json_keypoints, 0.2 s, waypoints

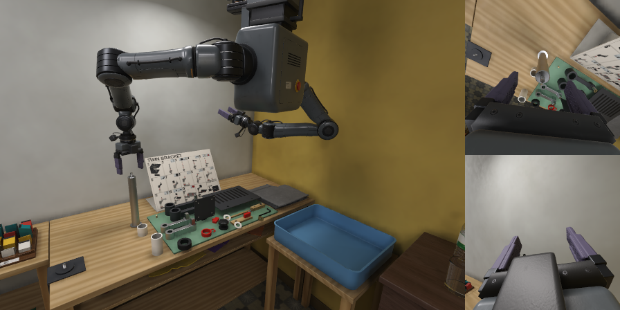R 376 -237 1287, 92 8 39, 6 -100 6, 94. L 527 286 1047, 0 0 -100, 0 -100 0, 94. Base. Camera -407 881 1394, 53 -81 -26, -83 -55 2
{"right": {"points": [266.3, -246.0, 1239.8, 373.1, -179.9, 1283.2, 379.8, -293.5, 1289.9]}, "left": {"points": [526.6, 285.9, 1167.0, 527.1, 229.3, 1046.8, 526.6, 343.3, 1047.1]}, "base": [0.0, 0.0, 0.000]}

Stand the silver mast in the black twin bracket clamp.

{"right": {"points": [266.2, -246.2, 1239.7, 373.0, -180.1, 1283.1, 379.7, -293.7, 1289.8]}, "left": {"points": [527.5, 284.8, 1135.2, 527.7, 243.7, 1015.2, 527.7, 325.7, 1015.1]}, "base": [0.1, 0.0, 0.000]}
